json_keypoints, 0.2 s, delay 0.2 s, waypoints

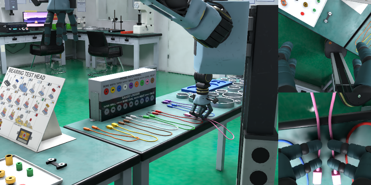R 100 -442 -5, 0 -1 -100, 57 82 -1, 7, tips 19 -11 108, 19 12 109, -19 12 109, -19 -12 109. L 522 228 442, 0 0 -100, 0 -100 0, 112, tips 19 66 131, 19 -66 131, -19 -66 131, -19 66 131. Base. Camera 69 1251 538, 19 -95 -24, -98 -20 0
{"right": {"points": [100.2, -440.8, 114.5, 92.4, -452.5, -5.4, 107.9, -430.5, -5.5], "thumb": [18.6, -11.2, 108.3], "index": [18.6, 12.0, 108.7], "middle": [-18.6, 12.0, 108.9], "ring": [-18.6, -12.4, 108.5]}, "left": {"points": [522.5, 227.6, 561.9, 522.2, 161.7, 442.0, 522.0, 293.4, 441.9], "thumb": [18.6, 66.1, 131.0], "index": [18.6, -66.1, 131.0], "middle": [-18.6, -66.1, 131.0], "ring": [-18.6, 66.1, 131.0]}, "base": [0.0, 0.0, 0.000]}

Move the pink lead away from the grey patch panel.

{"right": {"points": [95.2, -438.3, 112.1, 86.0, -452.1, -7.8, 104.6, -425.5, -7.9], "thumb": [18.6, -15.4, 111.5], "index": [18.6, 12.9, 109.5], "middle": [-18.6, 11.0, 108.5], "ring": [-18.6, -13.8, 110.2]}, "left": {"points": [521.7, 226.4, 562.9, 521.4, 160.5, 442.9, 521.3, 292.2, 442.9]}, "base": [-0.3, -0.4, -0.001]}
